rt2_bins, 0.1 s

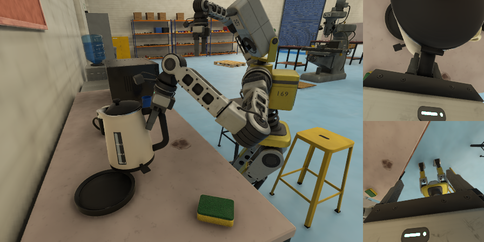R 340 41 369, 0 0 -100, 0 -100 0, 110. L 364 543 188, 39 19 -90, 45 -89 0, 24. Camera 50 1036 459, 34 -84 -42, -93 -37 -2

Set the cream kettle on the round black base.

0 128 128 128 128 128 128 0 134 143 126 128 128 142 255
